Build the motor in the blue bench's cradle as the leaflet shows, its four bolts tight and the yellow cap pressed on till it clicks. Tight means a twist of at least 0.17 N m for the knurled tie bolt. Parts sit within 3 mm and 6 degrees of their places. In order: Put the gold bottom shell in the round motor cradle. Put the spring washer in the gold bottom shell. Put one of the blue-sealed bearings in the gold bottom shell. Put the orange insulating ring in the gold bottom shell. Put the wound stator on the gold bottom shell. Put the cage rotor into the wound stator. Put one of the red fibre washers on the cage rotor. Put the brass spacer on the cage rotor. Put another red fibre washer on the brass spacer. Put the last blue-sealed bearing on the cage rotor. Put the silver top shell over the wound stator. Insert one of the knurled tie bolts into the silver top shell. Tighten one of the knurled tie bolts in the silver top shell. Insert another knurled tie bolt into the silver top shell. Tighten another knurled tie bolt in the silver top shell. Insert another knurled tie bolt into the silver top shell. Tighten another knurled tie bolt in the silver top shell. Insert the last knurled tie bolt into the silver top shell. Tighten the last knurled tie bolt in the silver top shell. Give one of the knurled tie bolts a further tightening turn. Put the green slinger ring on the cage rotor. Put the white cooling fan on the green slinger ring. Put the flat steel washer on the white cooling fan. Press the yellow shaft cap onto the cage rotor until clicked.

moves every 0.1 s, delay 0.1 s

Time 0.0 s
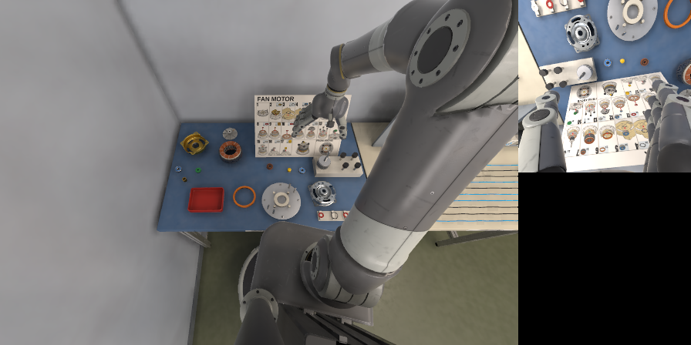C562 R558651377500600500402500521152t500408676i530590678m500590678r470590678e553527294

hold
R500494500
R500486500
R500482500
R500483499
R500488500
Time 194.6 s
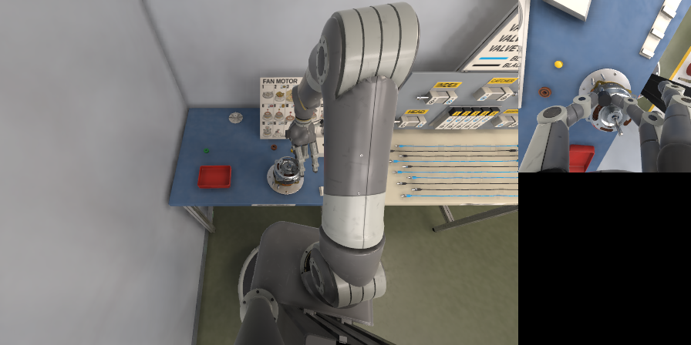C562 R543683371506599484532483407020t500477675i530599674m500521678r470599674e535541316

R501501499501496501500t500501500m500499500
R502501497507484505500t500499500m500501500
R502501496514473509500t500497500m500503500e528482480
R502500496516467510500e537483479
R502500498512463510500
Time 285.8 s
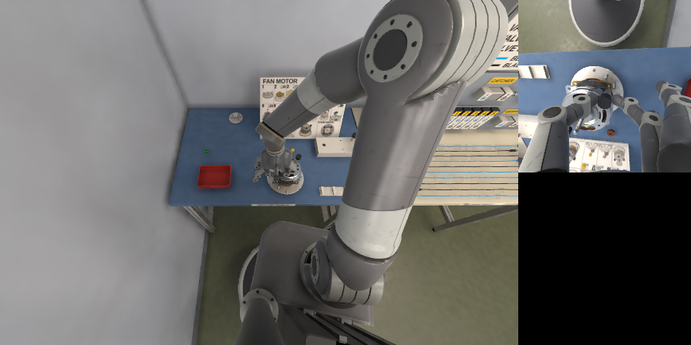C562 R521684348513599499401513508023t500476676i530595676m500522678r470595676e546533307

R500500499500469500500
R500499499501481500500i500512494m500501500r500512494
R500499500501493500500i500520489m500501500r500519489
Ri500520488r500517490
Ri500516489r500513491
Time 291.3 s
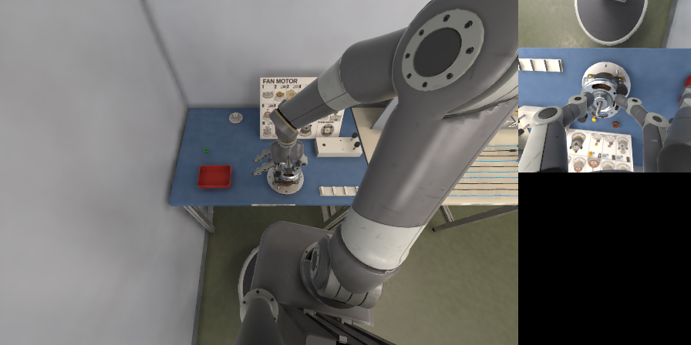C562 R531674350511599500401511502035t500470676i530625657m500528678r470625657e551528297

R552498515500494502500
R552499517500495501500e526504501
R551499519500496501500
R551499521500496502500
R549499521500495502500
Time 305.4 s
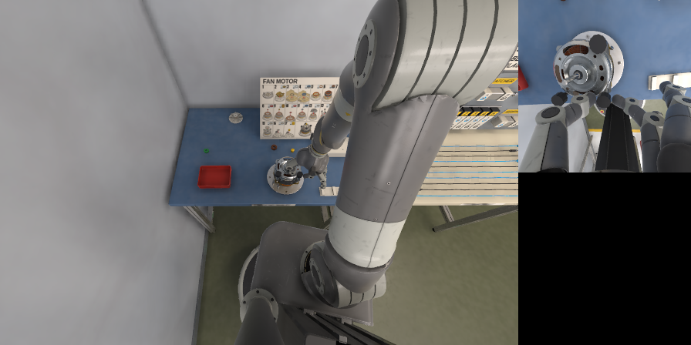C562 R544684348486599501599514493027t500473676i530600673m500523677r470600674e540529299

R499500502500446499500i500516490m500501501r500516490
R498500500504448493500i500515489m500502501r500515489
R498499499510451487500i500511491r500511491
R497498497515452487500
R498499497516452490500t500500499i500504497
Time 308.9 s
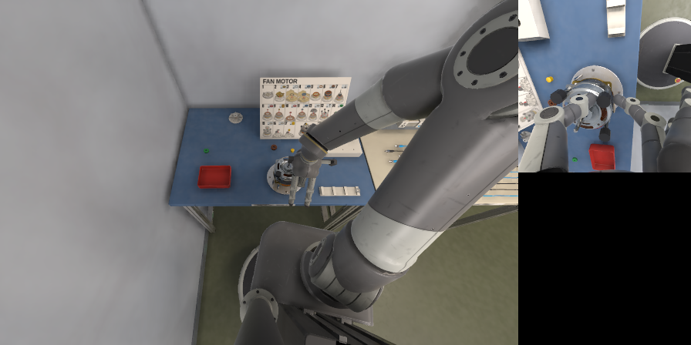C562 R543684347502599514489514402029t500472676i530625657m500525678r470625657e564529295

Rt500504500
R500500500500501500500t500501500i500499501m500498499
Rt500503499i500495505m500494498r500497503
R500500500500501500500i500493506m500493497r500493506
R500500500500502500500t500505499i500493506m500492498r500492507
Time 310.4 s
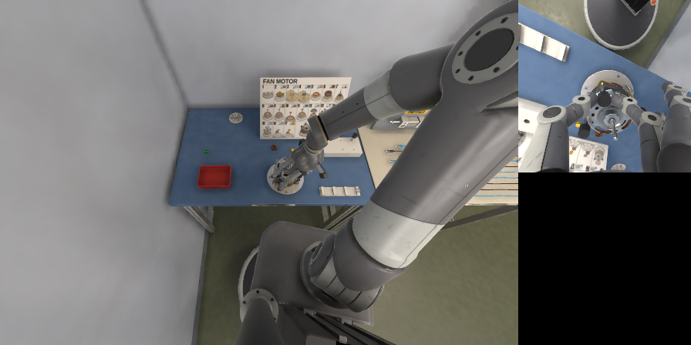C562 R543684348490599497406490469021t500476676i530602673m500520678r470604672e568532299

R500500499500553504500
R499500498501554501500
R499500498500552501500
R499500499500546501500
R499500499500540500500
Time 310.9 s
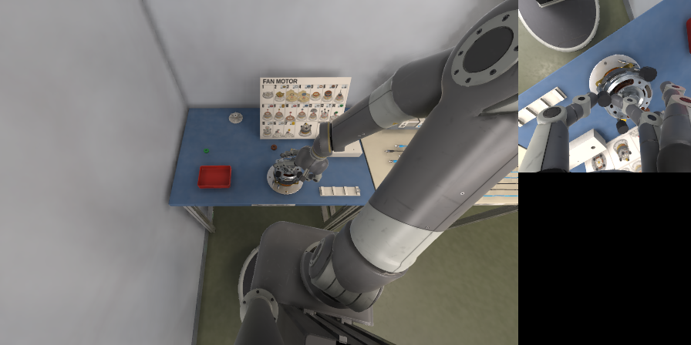C562 R544684348486599510423483561021t500476676i530601674m500520678r470603673e564529295

R498500499500537499500
R498500500500533499500
R499500500501530500500
R499500500501529500500
R499500500500529499500
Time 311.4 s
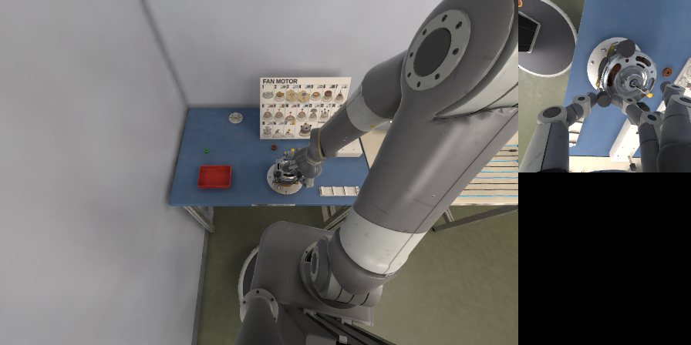C562 R544684347495599516477483596020t500476676i530601674m500520678r470603673e551527293

R499500501500529499500e478500499
R499500501500530499500
R500500500500530500500
R500500501497531501500
R501500502489534506500
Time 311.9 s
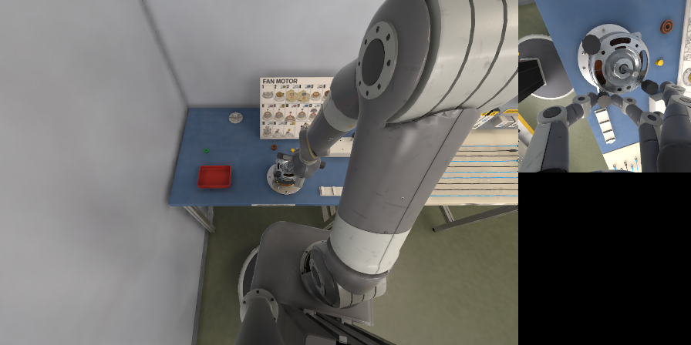C562 R544684347505599515534484593020t500476676i530601674m500520678r470603673e539527293

R503501503483537511500
R503502503485542513500
R502501501491549511500
R501500499496554507500t500505498i500499500m500496499r500501499
R501500498499557503500
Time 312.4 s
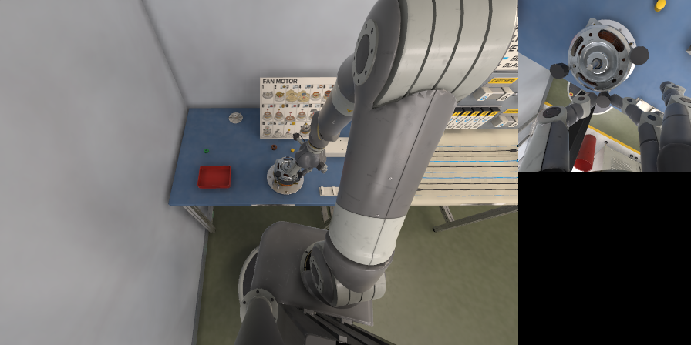C562 R544684348488599495592513538020t500475676i530601674m500519677r470603673e541531301

R500500498500557501500
R499500498500557500500t500506498m500496499r500498501
R499500498500555500500
R499500499500552500500
R499500499500549500500
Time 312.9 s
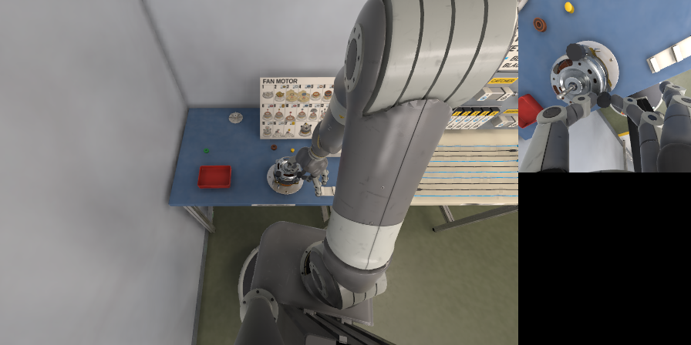C562 R544684347489599508576514437021t500476676i530600674m500520677r470602673e537529297

R499500499500547499500
R498500499500544499500
R499500500501528500500
R500500500501510500500
R500500500500501500500
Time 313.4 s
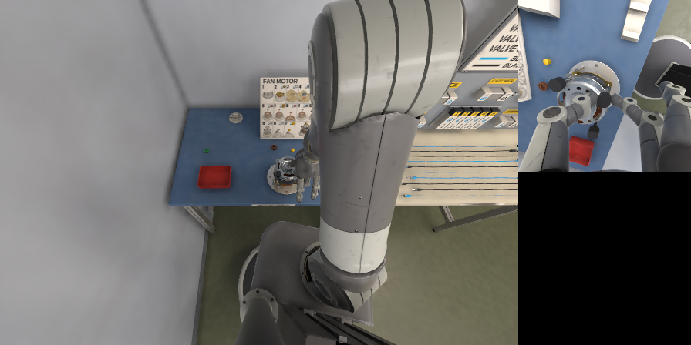C562 R544684347497599514516514402021t500476676i530600674m500520677r470601673e527529294

hold
Rt500504498m500496499r500499500
Rt500501500m500498500
R500500500500497500500t500499500m500501500r500501500
R501500500500481500500t500498500m500502500r500501500
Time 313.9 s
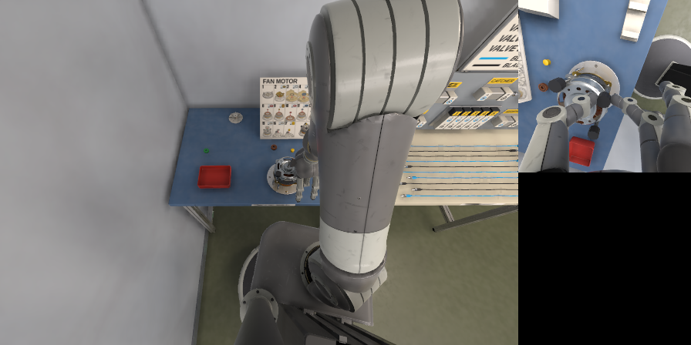C562 R544684347498599514517514402021t500475676i530600674m500520678r470600674e526529294

R501500500500463500500t500497500m500503500
R502500501500454500500
R502500502500451501500
R501500502500449501500i500507496m500501500r500506496
R501500501500446500500i500515491m500501500r500514491
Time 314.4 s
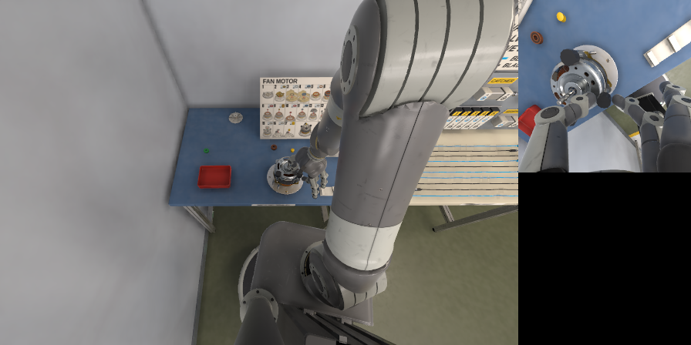C562 R544684347490599509573514433027t500472676i530600674m500523678r470601674e535529297

R501499502500444500500i500516490m500502500r500516490
R500500502500443501500i500514490r500515489
R500500502500443500500i500511492r500510492
R499500501502444496500r500507494
R498499500505448492500i500504496
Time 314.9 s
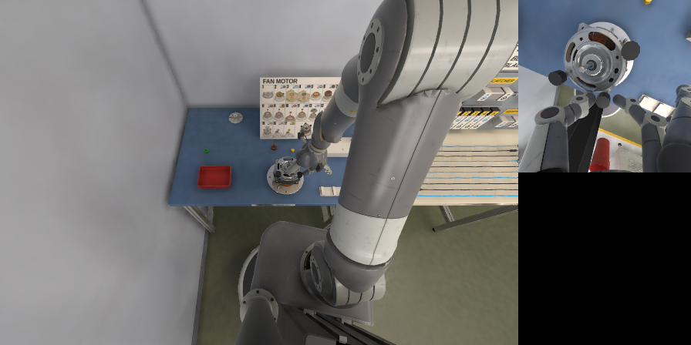C562 R544684348488599495590512543030t500472676i530622660m500525678r470622660e542530301

R497499498511456488500
R498499497517463487500i500501499
R498499497515466490500
R499499498508469496500
R501500500502470499500
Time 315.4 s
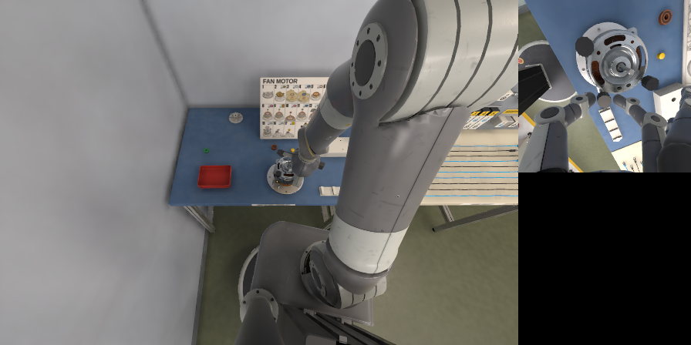C562 R543684348505599515532484593030t500472676i530624657m500525678r470624657e538527294

R502500500500470500500e518499500
R501500500500470500500
R500500500500469500500e519500501
R501500501500469501500
R501500500500469501500
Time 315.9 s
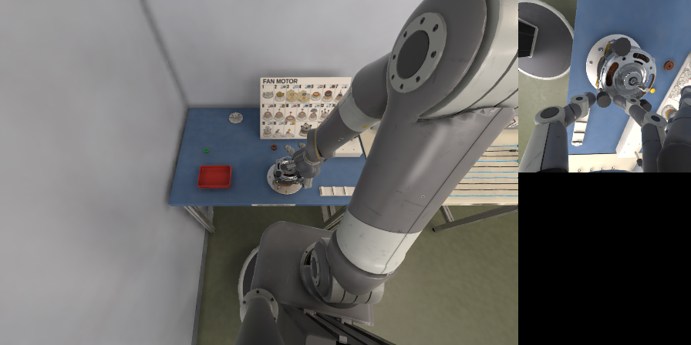C562 R543684347496599516474483595030t500472676i530624657m500525678r470624657e547526293

R501500500500467501500
R500500500500464500500
R501500501500462500500
R501500501500457501500
R501500501500451501500e525508507
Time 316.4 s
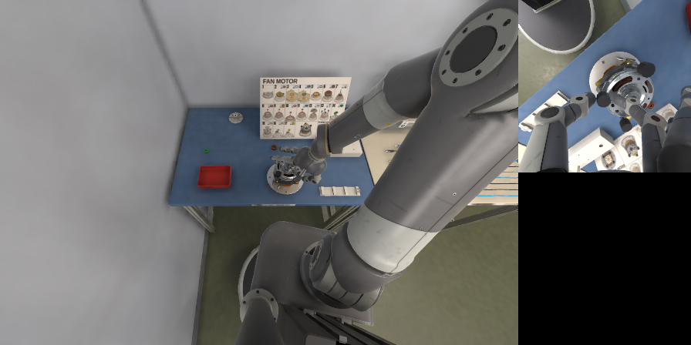C562 R543684347488599511424483563030t500472676i530624657m500525678r470624657e561528294

R501500501500447500500
R499500501500445499500
R499501500501450493500
R498501499504457486500
R496500499508460483500
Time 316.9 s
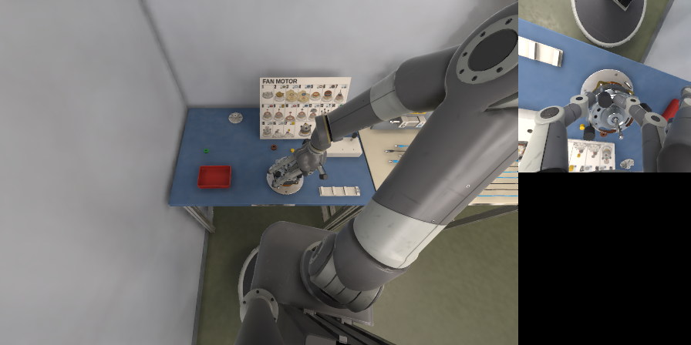C562 R543684347487599497405487472030t500472676i530624657m500525678r470624657e569532299

R497500498511455485500
R499500497510451490500
R500499497506451495500
R501499499502454498500
R501500500501469500500
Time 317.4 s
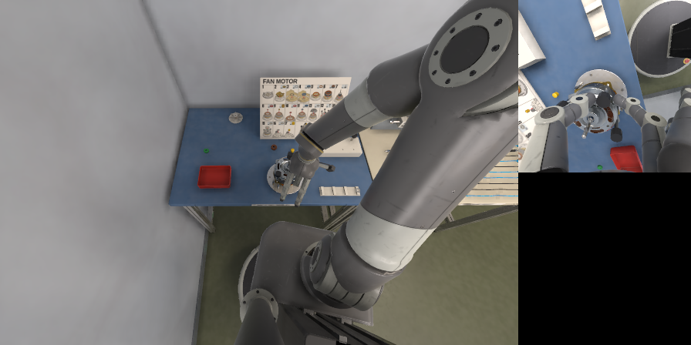C562 R543684347505599512461513409030t500472676i530624657m500525678r470624657e558528296

R501500500500488501500
R500500500500498500500
hold
hold
Rt500502500m500499501
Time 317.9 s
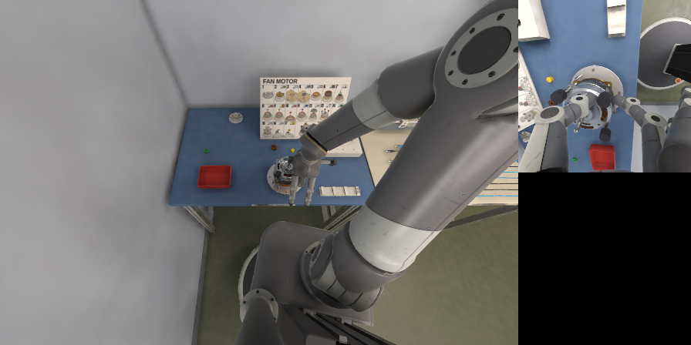C562 R543684347502599514489514402030t500472676i530624657m500525678r470624657e562529295

R500500499500501500500t500506500m500496501
Rm500495500
R500500500500501500500t500503499m500496499
R500500500500502500500t500505498i500494505m500493497r500496504
Ri500493506r500493506
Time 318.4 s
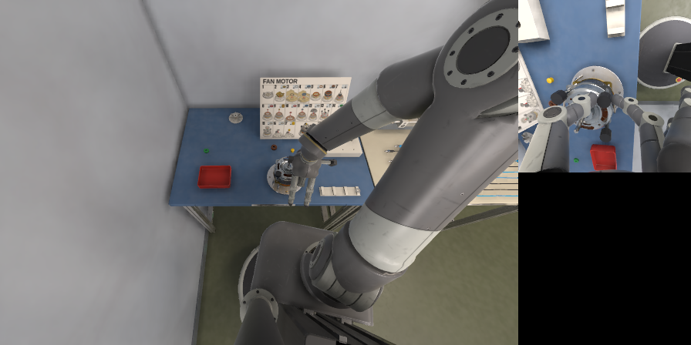C562 R543684347502599514487514402023t500476676i530624657m500522678r470624657e562529295

R500500500500501500500t500506498i500492506m500493498r500493506
R500500499500504500500i500492506r500492506
R499499500500520500500i500492506r500492506
R499499500500538500500i500492505r500493505
R499499501496547503500i500492505r500493505
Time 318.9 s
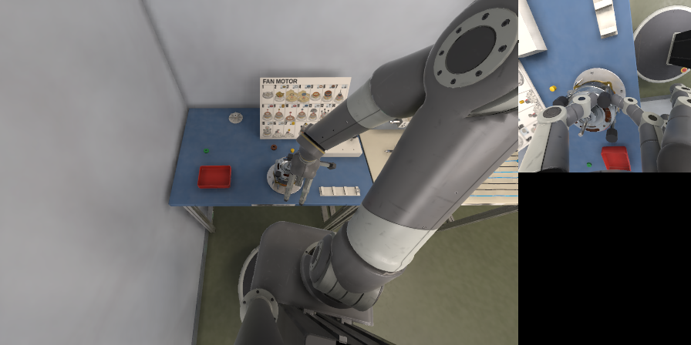C562 R543684347505599513465514407021t500476676i530612667m500521678r470613667e559528295

R500499502492551507500i500492505
R502500502490548512500i500492504
R503499501490542516500
R503499500493540517500
R502500499497546511500
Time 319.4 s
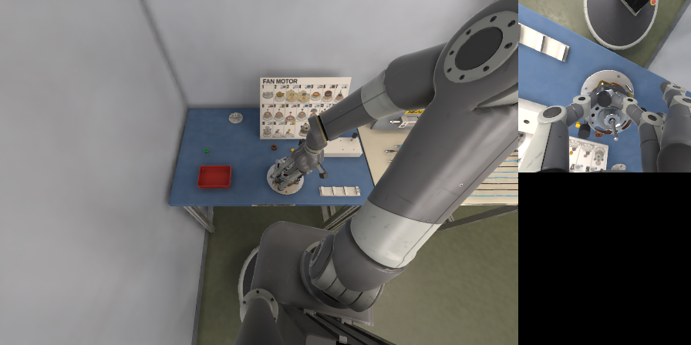C562 R543684347493600498408493462020t500477675i530601673m500520678r470607671e566531299

R500500499500553504500
R498500499501554501500
R499500499500552500500
R499500499500546500500
R498500499501540500500
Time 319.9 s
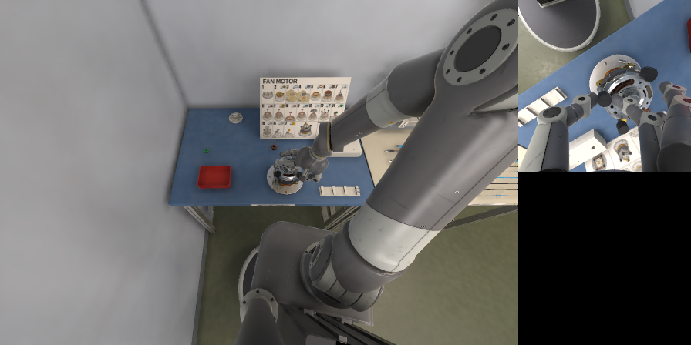C562 R544684347487599510423484561020t500477675i530600673m500520678r470607671e562529295

R499500500501536500500
R499500500500534500500
R498500500500531500500
R498500501501529499500
R499500501501529499500
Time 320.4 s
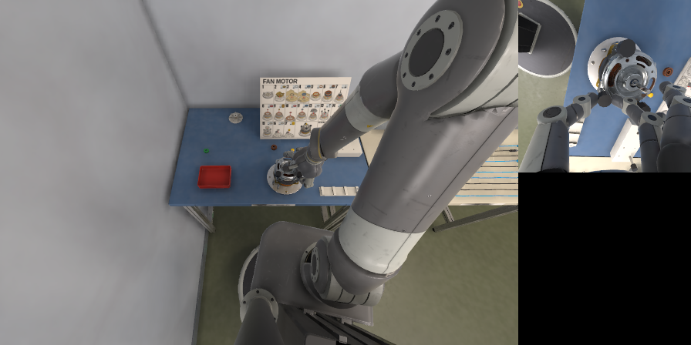C562 R544684347495599516478483596020t500477675i530600673m500520678r470607671e550527294

R499500501500530499500e479500499
R499500501500530499500
R499500502500531500500
R500500502497532501500
R501501504488536507500
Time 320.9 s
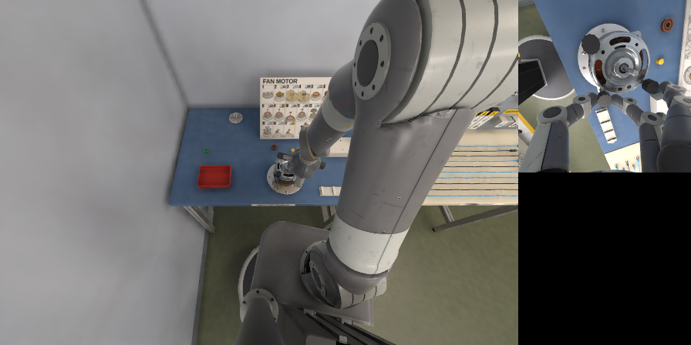C562 R544684347505599514536485592020t500477675i530600673m500520678r470607671e538527293

R502501505482540513500
R503501503485546514500
R503501501492551510500
R501500499498555505500
R501500499500557502500
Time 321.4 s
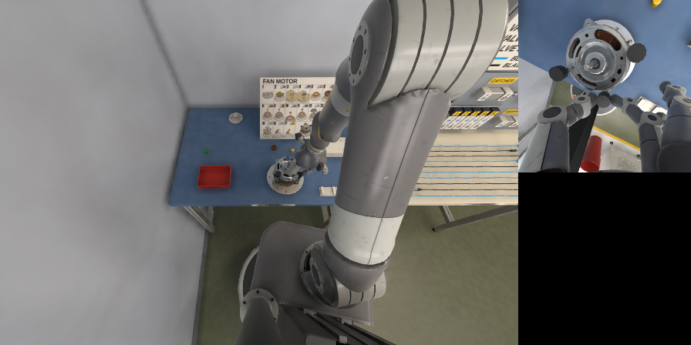C562 R544684348487599496594513531020t500476676i530600673m500519677r470607671e540531302

R500500499500557501500
R500500499500556500500
R499500499500555500500
R499500499500553500500
R499500499500550500500
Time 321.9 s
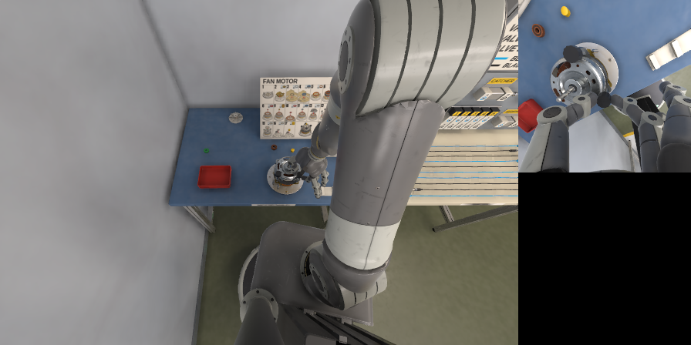C562 R544684347489599510572514432020t500476676i530600673m500520677r470607671e535529297

R499500499500547499500e473502493
R499500500500538499500
R499500500500520500500
hold
hold
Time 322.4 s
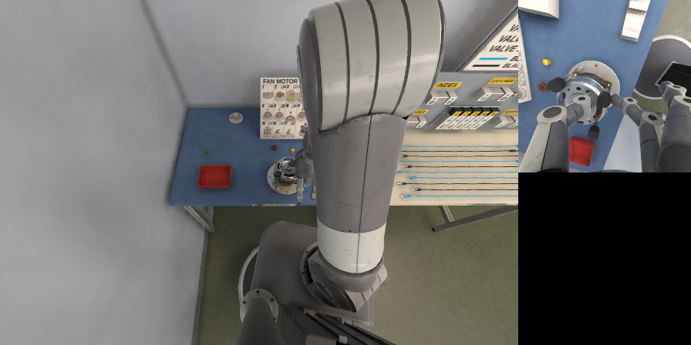C562 R544684347497599513516514402020t500476676i530600673m500520677r470607671e524530294

hold
Rt500503499m500497499
R501500500500496500500t500501500m500499500
R501500500500479500500t500499500m500501500
R502500500501462500500t500497500m500503500
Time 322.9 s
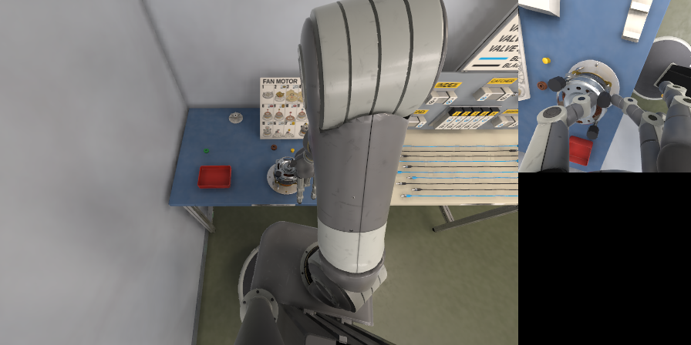C562 R544684347497599513519514403021t500476676i530600673m500520677r470607671e524530294

R502500501501453500500
R501500501500449500500m500502500
R501500502499447500500
R501500502499445501500i500512494m500501500r500508494
R501499502500443501500i500518489m500502501r500511492
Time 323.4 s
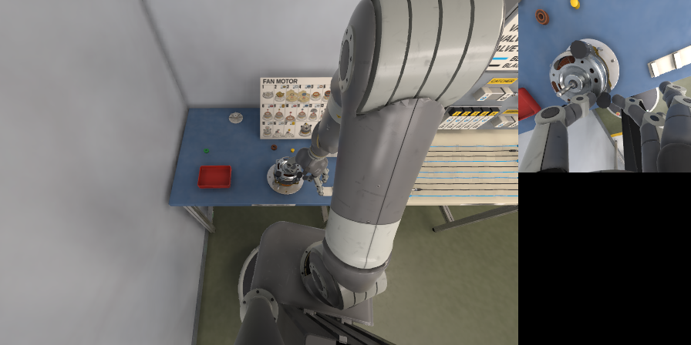C562 R544685347488599505592513462027t500473676i530600673m500523678r470607671e536529298

R501499502500443501500i500519488r500511491
R499500502500443499500i500513490m500501500r500510492
R498500501502444495500
R498499500507448491500r500505496
R498499497514455487500
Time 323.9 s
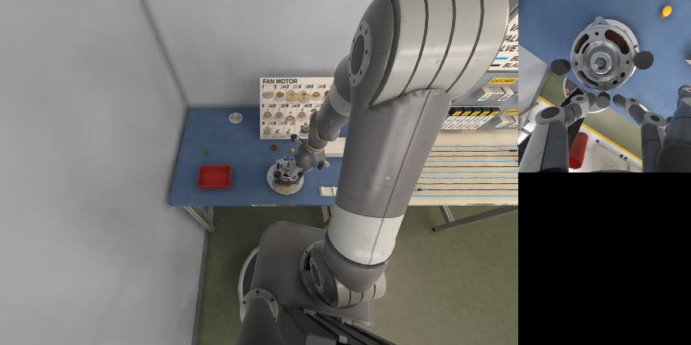C562 R544684348493600495577508564029t500473676i530622659m500525678r470622659e540531301

R498499496518460486500
R498499498514465492500
R499500499506468498500i500501499
R502500500501470500500r500501499e520498498
R502499500500470500500i500501499
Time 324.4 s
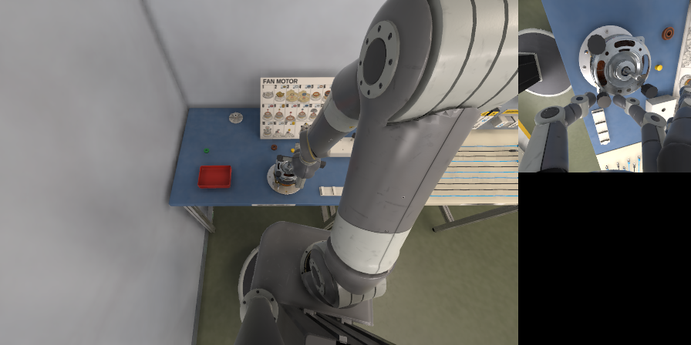C562 R543684347503599517515483597029t500473676i530623658m500525678r470624658e539527293

R500499500500470500500i500501499e518500501
R501500500500470500500
R501501501499469501500
R501500501499467501500
R501500500500465501500
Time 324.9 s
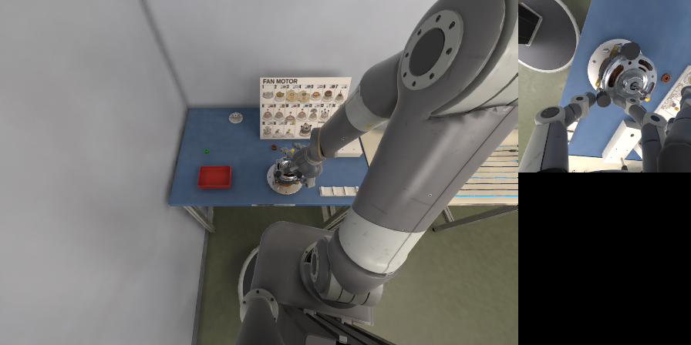C562 R544684347494599516463483591029t500473676i530624657m500525678r470624657e550527294

R500500500500464500500
R500500501500460500500
R500500501500454501500e524507505
R501500501500449501500
R501500500500445500500
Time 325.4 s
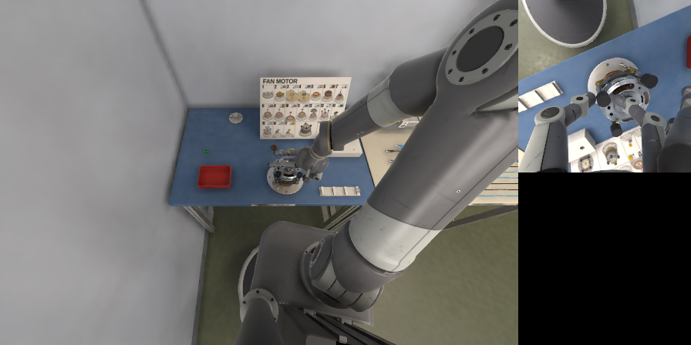C562 R543684348484599506407483532029t500473676i530624657m500525678r470624657e563529296

R500500501501447497500
R498501500503455490500
R497501499505461484500
R496500498509459484500
R498500497511453487500
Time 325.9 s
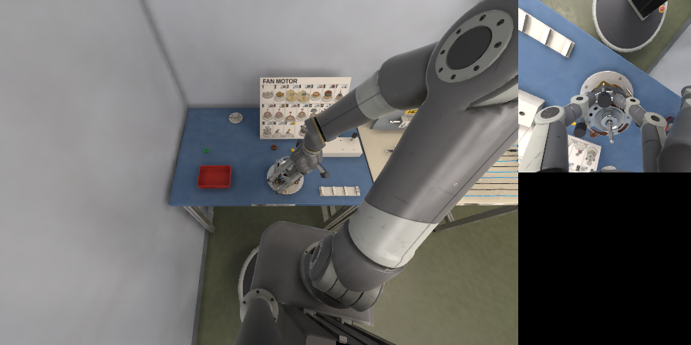C562 R543684347499600501417500445029t500473676i530624657m500525678r470625657e563531299

R501500497509451492500
R501500498504453497500
R501500500501459499500
R501500501501476500500
hold
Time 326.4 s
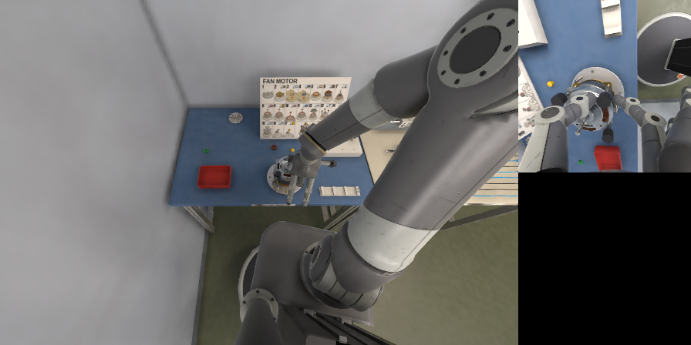C562 R543684347502599514486514402029t500473676i530624657m500525678r470625657e560528295

R499500499500500500500
hold
Rt500505500m500496500
hold
R500500500500501500500m500496500
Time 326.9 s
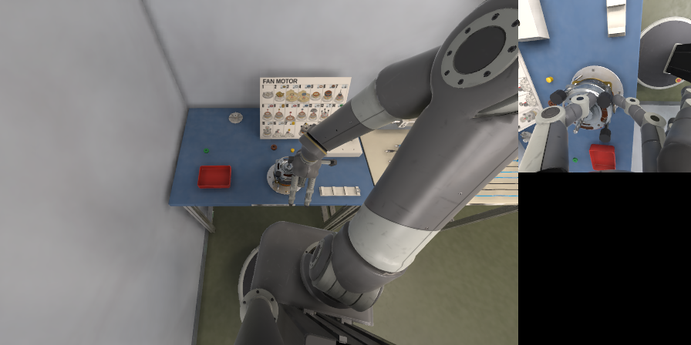C562 R543684347501599514488514402025t500474676i530624657m500523678r470625657e561529295

Rt500503499i500499502m500497499r500498501
R500500499500501500500t500504498i500494505m500494498r500493506
R500500499500502500500i500493506r500493506
Rt500506498i500492506m500493498r500492506
R500499500500501500500i500492506r500492506
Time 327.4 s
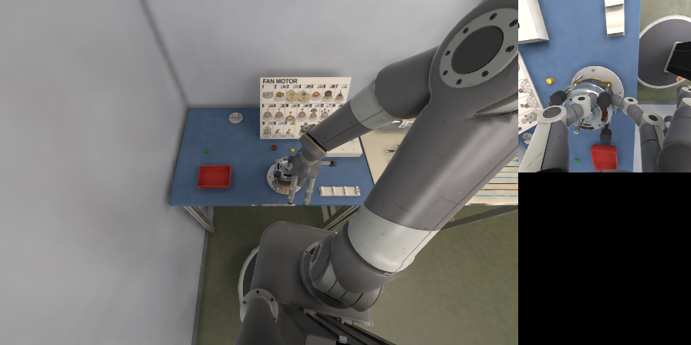C562 R543684347502599514486514402022t500476676i530620661m500521678r470619661e561528295

R500499500500505500500i500492506r500492506
R499500500500522500500i500492505r500492505
R499499500500539500500i500492505r500492505
R499499501496548503500i500492505r500493504
R500499502491551508500i500493504r500493504
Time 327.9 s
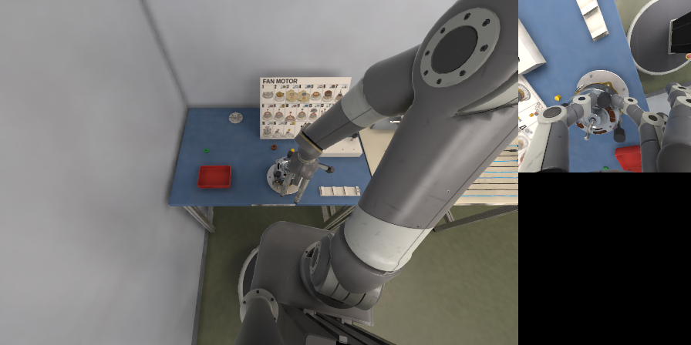C562 R543684347506599512456514411021t500476676i530608669m500521678r470607670e556528296

R502499502489547513500
R503499501491540516500
R503499500494539516500
R501500499497546510500
R500501499499553504500
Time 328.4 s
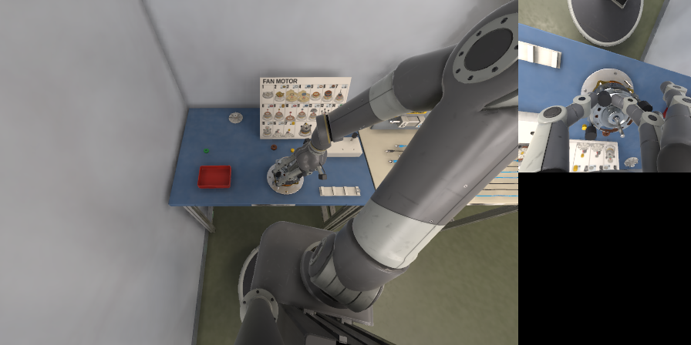C562 R543684348485599498402485486020t500477675i530601673m500521678r470601674e568532299

R499500498500553501500
R499500499501552500500
R499501499501547500500
R498500500500540500500
R498500500500537500500
